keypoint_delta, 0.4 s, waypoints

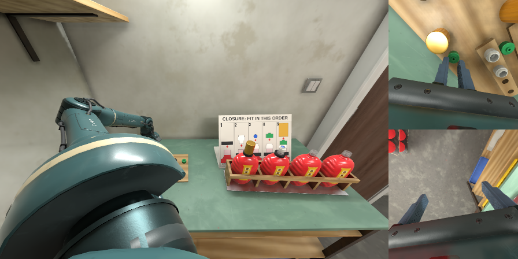R 455 244 -142, 0 100 0, -56 0 83, 110. L -252 533 578, 0 100 0, -74 0 -67, 19. Base. Head 56 32. Camera 588, 0 54 84, 100 0 0

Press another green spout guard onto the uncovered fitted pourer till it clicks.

R500500500 L500518500501500500501499500 B500500500
